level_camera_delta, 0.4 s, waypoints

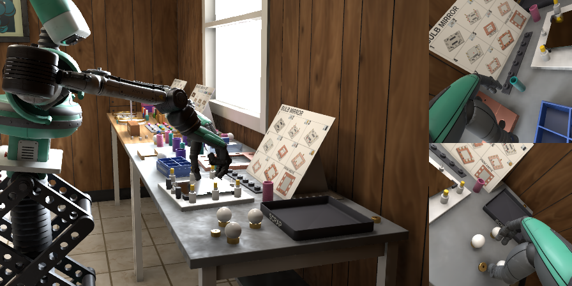R -17 306 1173, 0 100 0, 90 0 44, 43, tips 15 18 124, 24 76 126, 6 76 125, -10 40 66, -21 39 60. L -53 350 1803, 3 100 -2, -92 3 38, 89, tips 15 5 124, 24 -99 126, 6 -99 125, -10 -41 66, -21 -39 60. Base. Camera 1222, 0 19 98, 100 1 0

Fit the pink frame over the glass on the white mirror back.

R500500500500500500499t500500500i500500500m500500500r500500499l500500500 L517531606500443498499t500500500i500500500m500500500r500500500l500500500 B500500500
